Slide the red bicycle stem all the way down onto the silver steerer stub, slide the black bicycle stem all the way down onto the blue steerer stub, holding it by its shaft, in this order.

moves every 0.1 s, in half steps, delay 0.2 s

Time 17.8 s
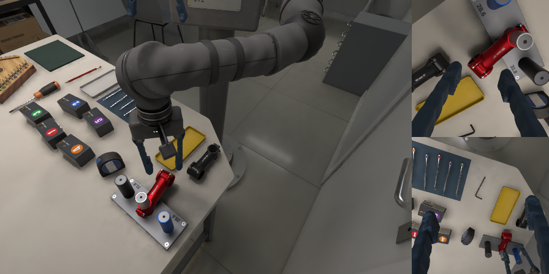C551 R468561398500600500598500483124e387514411 L477616318497600494406496467055e552556362

L531500525509414499500
L531504525508414497500e527506497
L531508525508416497500e528506499
L532514527505416497500
L532518527505416497500e529514500
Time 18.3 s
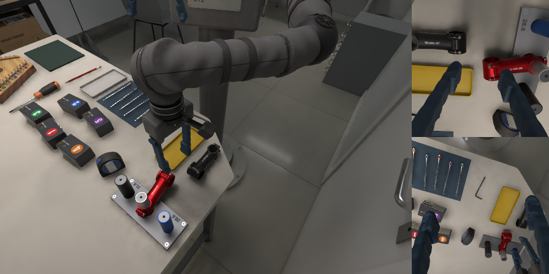C551 R468561398500600500598500483124e387514411 L482616323500600498438498422055e558557361

L530520528504416495500e529514500
L531522525504416495500
L529522526504414495500e527516501
L531522525504414495500e527516501
L532522527505416492500
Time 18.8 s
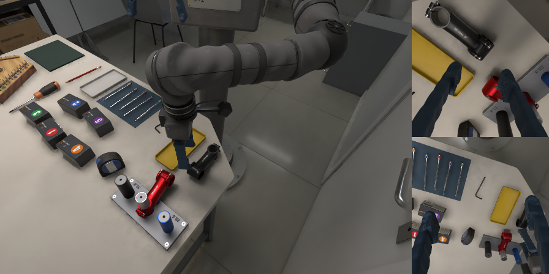C551 R468561398500600500598500483124e387514411 L490620330502600502501502400055e565561361

L532522527505416492500
L531522525502416492500
L529522526502418492500
L526518521502426492500
L522516519503438493500e513544513
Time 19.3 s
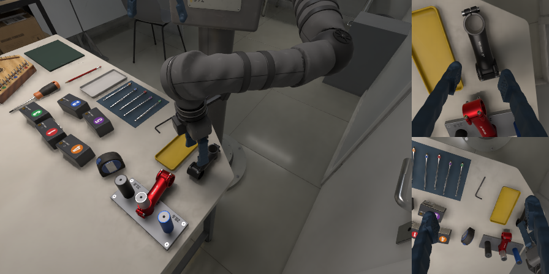C551 R468561398500600500598500483124e387514411 L496625335505600506559502420055e571566363

L515510512501460494500e506538513
L507506507501480497500
hold
L500500500
hold
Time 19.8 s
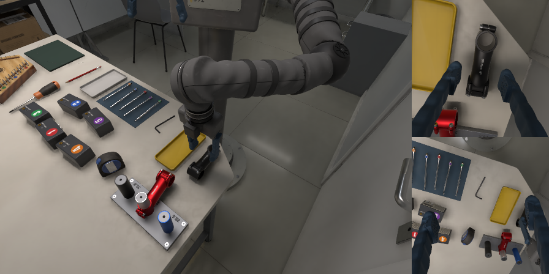C551 R468561398500600500598500483124e387514411 L500628338506599509583500444055e573572364

hold
L500520500503502498500
L501540502507504496500
L503560501510504493500
L503566501511504491500
L503560501509504492500
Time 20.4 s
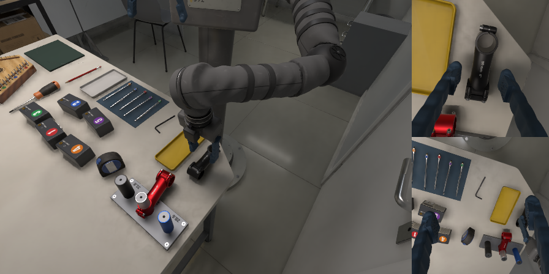C551 R468561398500600500598500483124e387514411 L500633338508599512582500443055e570574365

L503550501
L502540499503502498500
L502534499
L500524500
L498512501500500500500
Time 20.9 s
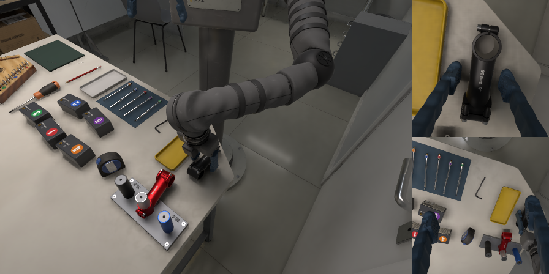C551 R468561398500600500598500483124e387514411 L500644338512598517581500442055e566578367

hold
L500500500500500500460
L500500500500500500460
L500500500500500500460
L500500500
L500500500500500500460
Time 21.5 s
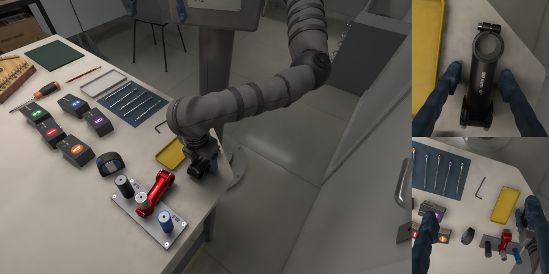C551 R468561398500600500598500483124e387514411 L500645338512598517581500442053e566579367

L500500500500500500490
L500498500500500500490
L500498500500500500490
hold
hold
L500500500
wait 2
L500478500
L499452498500504500500
L496418493499514503500
